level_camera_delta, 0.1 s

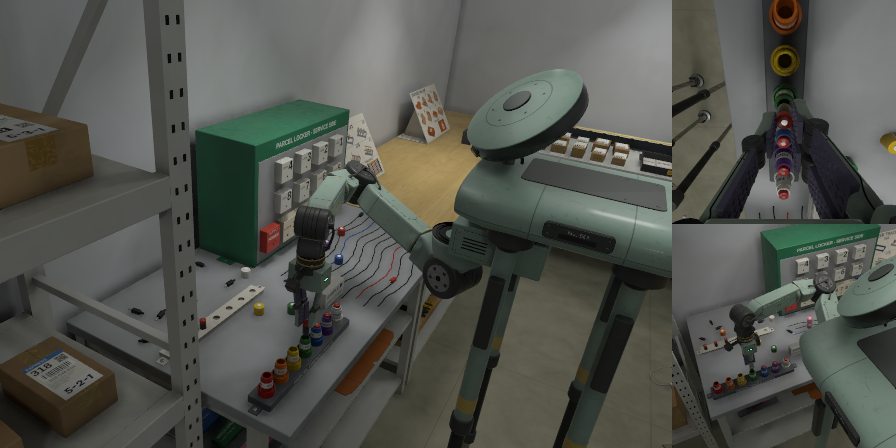R -10 732 1007, 0 100 0, -88 0 48, 14. Base. Camera 857, 3 43 90, 100 -8 0

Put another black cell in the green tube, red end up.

R500508500500500500496 B500500500
